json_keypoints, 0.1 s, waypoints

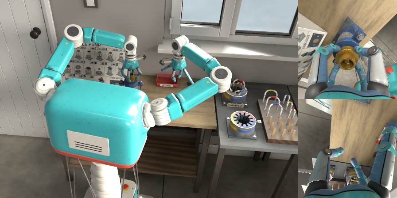R 438 -282 237, 1 1 -100, 92 -38 0, 28, tips 0 -21 124, 96 0 109, 0 21 123, -96 0 108. L 419 -28 203, -2 0 -100, 3 -100 0, 48, tips 0 30 122, 31 0 122, 0 -32 123, -31 0 122. Camera -933 -469 1247, 74 18 -65, 25 -97 2
{"right": {"points": [437.2, -283.1, 357.0, 415.8, -273.0, 236.9, 460.5, -291.6, 237.1], "thumb": [0.0, -20.8, 123.5], "index": [96.2, 0.0, 108.6], "middle": [0.0, 21.0, 123.5], "ring": [-96.4, 0.0, 108.5]}, "left": {"points": [421.3, -28.3, 323.1, 419.8, -62.4, 203.1, 418.0, 5.9, 203.2], "thumb": [0.0, 30.1, 122.1], "index": [30.9, 0.0, 122.4], "middle": [0.0, -31.7, 122.7], "ring": [-31.0, 0.0, 122.4]}}

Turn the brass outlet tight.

{"right": {"points": [436.0, -284.1, 357.3, 415.6, -273.2, 237.2, 459.6, -291.1, 237.5], "index": [96.2, 0.0, 108.8], "middle": [0.0, 20.4, 123.9], "ring": [-96.1, 0.0, 108.8]}, "left": {"points": [418.8, -30.3, 323.5, 399.3, -49.7, 203.7, 432.1, -7.4, 203.5], "thumb": [0.0, 4.5, 109.4], "index": [-5.2, 0.0, 102.5], "middle": [0.0, 6.3, 101.8], "ring": [4.7, 0.0, 102.6]}}
